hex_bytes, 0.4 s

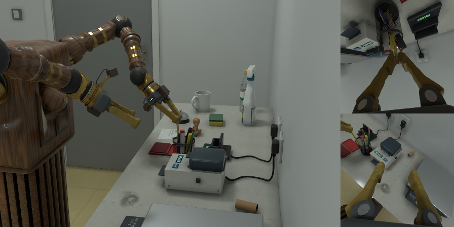R -114 379 1104, 77 59 22, 28 0 -96, 60. L 20 483 1408, 66 65 -38, 47 5 88, 6. Camera 655, 0 32 95, 100 1 0

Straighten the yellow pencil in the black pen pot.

8008008008008008006588057F98057F17FD7EDBC8
